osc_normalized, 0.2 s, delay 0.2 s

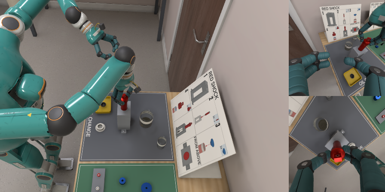R 522 -3 208, 0 0 -100, -67 -74 0, 28, tips 0 -22 145, 12 22 147, -12 23 147. L 466 199 275, 74 -35 -58, -43 -90 0, 31, tips 0 25 130, 12 -23 130, -12 -23 131. Base. Camera 543 -592 972, 7 62 -78, 100 -2 7

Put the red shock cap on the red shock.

[-0.003, -0.002, -0.001, -0.013, -0.002, -0.690, 0.80, 0.000, 0.000, 0.000, 0.000, 0.000, 0.000, 0.000, 0.000, 0.000, 0.000, 0.000, 0.000, 0.000, 0.000, 0.000, 0.51, 0.000, 0.000, 0.000, 0.000, 0.000, 0.000, 0.000, 0.000, 0.000, 0.000, 0.000, 0.000]
